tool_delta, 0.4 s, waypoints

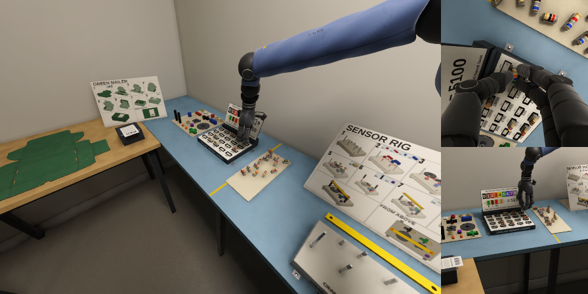R 131 455 644, 3 100 4, -46 5 -89, 2, tips 0 -13 176, 15 12 178, -15 11 178. Camera 541, 0 62 78, 100 0 0

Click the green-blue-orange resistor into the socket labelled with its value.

R355424505499503543498t500522489i500482492m500482492
